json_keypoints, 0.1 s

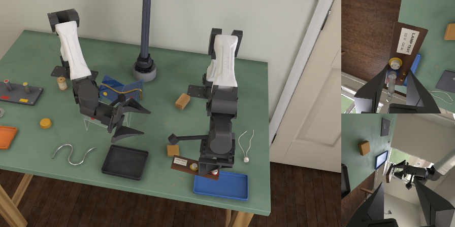R 397 94 162, 15 98 -16, -48 21 85, 75. L 499 298 113, 24 7 -97, -97 0 -24, 49. Camera 1070 277 1012, -65 -9 -76, -17 98 3
{"right": {"points": [379.1, -23.5, 181.1, 419.4, 83.7, 121.6, 374.1, 103.7, 202.7]}, "left": {"points": [469.9, 289.3, 229.1, 465.3, 297.8, 104.6, 532.6, 297.6, 121.4]}}

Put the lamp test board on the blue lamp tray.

{"left": {"points": [497.4, 298.2, 211.1, 484.1, 313.0, 89.1, 542.9, 312.7, 97.0]}}
